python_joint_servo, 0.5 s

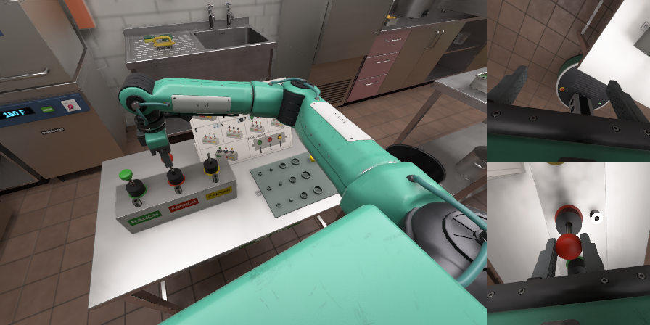R joints 83 18 -80 93 -96 98 -12, 583 -12 218, 0 0 -100, -100 8 0, 32. L joints 95 78 -84 123 97 -98 60, 449 393 275, 0 0 -100, 26 -97 0, 110. Torso joints 668. Base. Head -27 48. Camera 125 -34 648, 59 -30 -75, -46 -89 0
right.servo_j([1.451, 0.322, -1.391, 1.616, -1.679, 1.716, -0.211])
right.gripper.move(0.032)
left.servo_j([1.655, 1.358, -1.470, 2.138, 1.685, -1.716, 1.051])
left.gripper.move(0.110)
torso.move(0.668)
base.move(0.000, 0.000, 0.000)
head.move(-0.474, 0.843)

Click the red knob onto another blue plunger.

right.servo_j([1.418, 0.324, -1.415, 1.614, -1.713, 1.682, -0.216])
right.gripper.move(0.023)
head.move(-0.472, 0.843)
